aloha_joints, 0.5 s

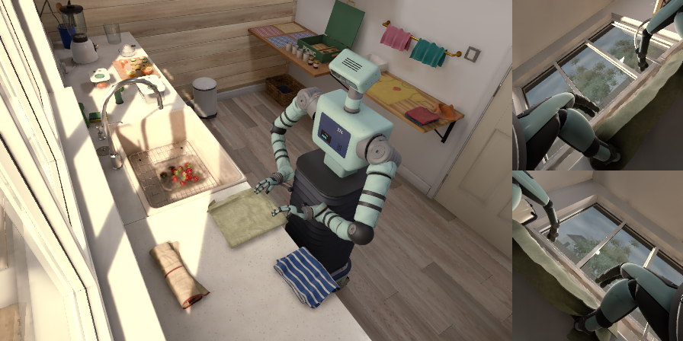R joints 9 37 -66 111 -68 -67 127, 377 -81 921, 85 22 -49, 47 12 87, 66, tips 13 0 105, 17 79 107, 3 79 105. L joints 45 39 -106 111 -30 -111 153, 379 75 921, 84 -24 -49, -47 13 -87, 68, tips 13 1 105, 17 -80 105, 3 -80 105. Torso joints 337. Base. Camera 1006 820 2063, -41 -62 -67, -86 51 6
[0.782, 0.677, -1.851, 1.930, -0.528, -1.936, 2.672, 0.84, 0.013, 0.001, 0.105, 0.017, -0.080, 0.105, 0.003, -0.080, 0.105, 0.164, 0.637, -1.155, 1.930, -1.187, -1.171, 2.211, 0.82, 0.013, 0.000, 0.105, 0.017, 0.079, 0.107, 0.003, 0.079, 0.105, 0.337, 0.000, 0.000, 0.000]

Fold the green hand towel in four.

[0.770, 0.688, -1.852, 1.968, -0.535, -1.953, 2.651, 0.71, 0.013, -0.004, 0.105, 0.017, -0.074, 0.106, 0.003, -0.073, 0.105, 0.143, 0.647, -1.159, 1.969, -1.188, -1.179, 2.188, 0.67, 0.013, 0.006, 0.104, 0.017, 0.071, 0.105, 0.003, 0.073, 0.105, 0.337, 0.000, 0.000, 0.000]
